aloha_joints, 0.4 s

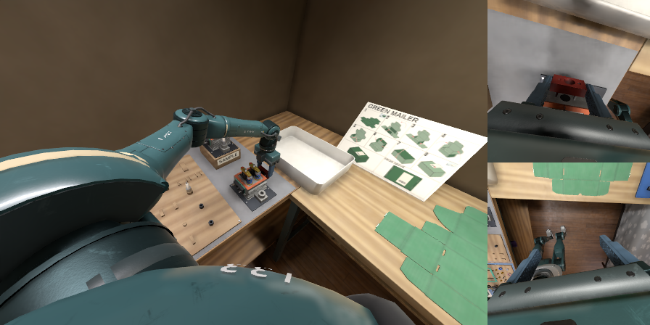R joints -13 131 40 98 -46 101 -147, 367 -310 493, 0 0 -100, 0 -100 0, 110. L joints 78 36 -99 58 -90 71 8, 574 304 57, -1 0 -100, -25 -97 0, 62. Torso joints 478. Base. Head 38 42. Camera 95 52 583, 58 46 -67, 62 -79 0
[1.354, 0.626, -1.730, 1.006, -1.564, 1.239, 0.135, 0.56, -0.230, 2.288, 0.695, 1.716, -0.810, 1.770, -2.573, 1.00, 0.478, 0.000, 0.000, 0.000, 0.664, 0.734]

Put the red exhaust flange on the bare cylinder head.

[1.354, 0.642, -1.733, 1.035, -1.569, 1.236, 0.148, 0.49, -0.230, 2.288, 0.695, 1.717, -0.810, 1.770, -2.573, 1.00, 0.478, 0.000, 0.000, 0.000, 0.662, 0.733]
